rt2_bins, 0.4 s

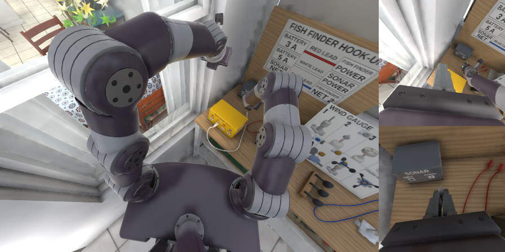R 601 -317 105, 52 -39 -76, -58 -82 3, 12. L 517 -45 444, 66 -20 -72, -28 -96 1, 0. Base. Camera 8 7 809, 48 6 -87, 12 -99 0

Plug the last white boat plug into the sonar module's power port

0 157 136 94 129 122 115 254 128 128 128 128 128 128 255 128 128 128
